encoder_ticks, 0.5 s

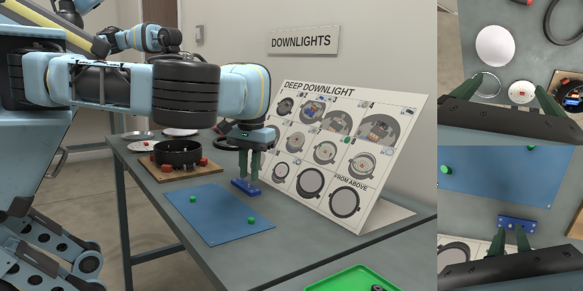R joints 117 56 -92 105 -93 86 19, 508 -304 47, 0 0 -100, -49 87 0, 22. L joints 147 53 -105 112 -73 90 -123, 465 257 188, 0 0 -100, 0 -100 0, 110. Torso joints 361. Base. Camera 142 -955 335, 38 88 -28, 92 -39 1
3383,2689,996,3238,989,3023,2266,22,3720,2651,856,3328,1219,3076,654,110,361,0,0,2048

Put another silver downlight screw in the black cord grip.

3360,2684,989,3231,970,3001,2267,0,3720,2651,856,3328,1219,3076,654,110,361,0,0,2048
